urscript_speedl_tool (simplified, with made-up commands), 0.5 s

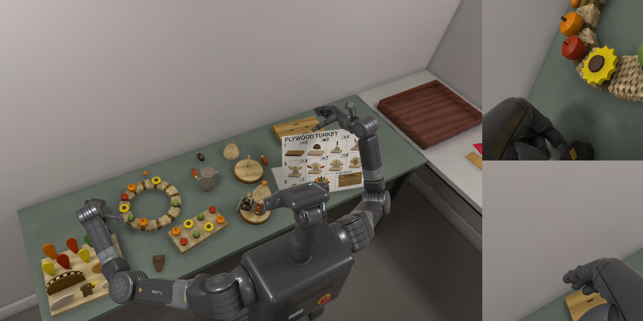R 379 1040 1147, -80 57 17, 20 0 98, 96, tips 15 -12 123, 21 106 124, 4 106 125, -13 107 122, -28 104 102. L -475 1357 840, -26 97 0, 1 0 -100, 9, tips 15 -29 124, 15 -62 126, 6 -43 74, -10 -40 66, -22 -39 60. Base. Camera 1374, 6 75 66, 100 -7 0

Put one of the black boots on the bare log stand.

right: speedl(in_tool([0.000, 0.000, 0.000, 0.00, 0.00, 0.00]), a=5)
right: rq_move(0)
right: set_thumb([0.000, 0.000, 0.000])
right: set_index([0.000, 0.000, 0.000])
right: set_middle([0.000, 0.000, 0.000])
right: set_ring([0.000, 0.000, 0.000])
right: set_little([0.000, 0.000, 0.000])
left: speedl(in_tool([0.000, 0.000, 0.000, 0.00, 0.00, 0.00]), a=5)
left: rq_move(255)
left: set_thumb([0.004, -0.038, -0.013])
left: set_index([0.006, 0.034, -0.016])
left: set_middle([0.000, 0.000, -0.006])
left: set_ring([0.000, 0.000, -0.005])
left: set_little([0.002, 0.000, -0.006])
set_base([0.000, 0.000, 0.000])
